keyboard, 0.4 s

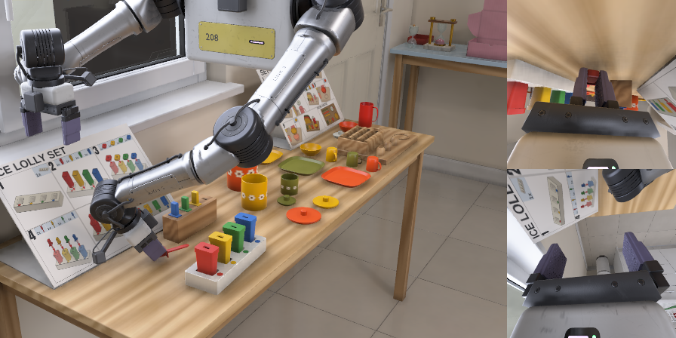R -405 412 1185, 0 100 0, 88 0 -48, 94. L -219 715 1242, 50 83 26, -46 0 89, 17. Base. Camera 747, 1 38 93, 100 -1 0

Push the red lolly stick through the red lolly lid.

L> r60 s3 k9 q6 j15 x17
